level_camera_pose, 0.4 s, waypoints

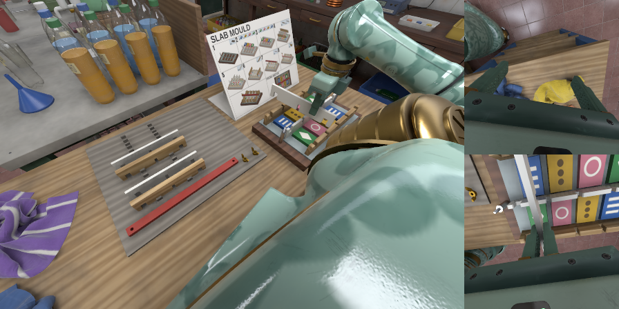R 250 343 416, 0 100 0, 71 0 71, 8. L -474 297 -424, -1 100 1, -98 -1 -22, 110. Base. Head -48 54. Camera 1309, 0 81 59, 100 0 0
R563586354500600500571500571008 L382574144499600501402499478110 B500500500 E500500

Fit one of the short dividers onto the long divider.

R569591354501600500575499566000 L381574144
